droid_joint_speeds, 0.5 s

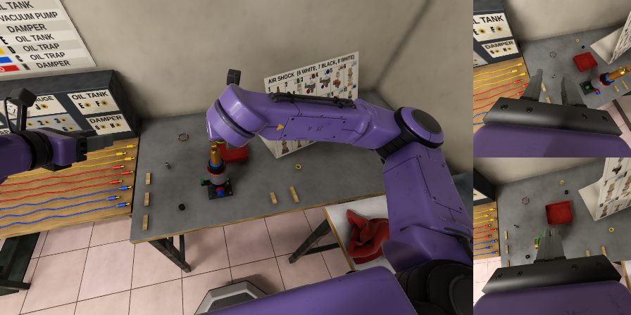R joints 87 36 107 125 14 126 37, 485 -73 276, 62 -1 -79, -2 -100 0, 2. L joints 69 84 123 131 62 59 6, 517 228 289, 69 -39 -61, -50 -87 0, 39. Torso joints 764. Base. Camera 123 -16 652, 59 -13 -80, -22 -98 0

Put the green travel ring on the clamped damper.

[-0.04, -0.06, -0.06, -0.02, -0.06, -0.03, 0.07, 1.00, 0.00, 0.00, 0.00, 0.00, 0.00, 0.00, 0.00, 0.59, 0.000, 0.000, 0.000, 0.000]
